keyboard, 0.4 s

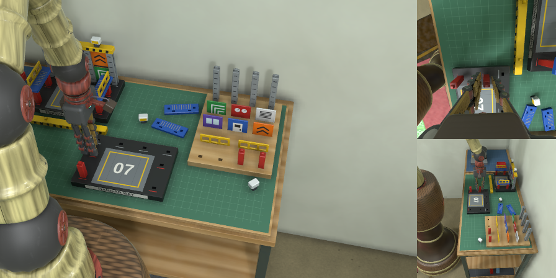R -309 1017 843, 0 100 -1, 20 1 98, 27. Base. Camera 1094, 0 76 65, 100 -1 0

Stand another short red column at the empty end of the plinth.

> d1 r40
